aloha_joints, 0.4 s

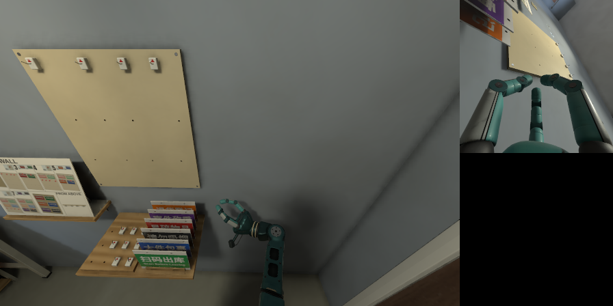R joints -68 22 75 79 -84 -86, 27 503 201, -78 38 50, 41 -29 87, 17, tips 0 -17 153, 15 8 153, -14 8 153. Torso joints 594. Base. Head 86 33. Camera 36 89 734, 6 84 -54, 100 -7 0
[-1.194, 0.385, 1.313, 1.378, -1.470, -1.492, 0.11, 0.000, -0.017, 0.153, 0.015, 0.008, 0.153, -0.014, 0.008, 0.153, 0.594, 0.000, 0.000, 0.000, 1.501, 0.576]

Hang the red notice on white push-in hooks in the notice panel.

[-1.252, 0.430, 1.050, 1.266, -1.420, -1.944, 0.11, 0.000, -0.017, 0.153, 0.015, 0.009, 0.153, -0.014, 0.009, 0.153, 0.594, 0.000, 0.000, 0.000, 1.500, 0.576]
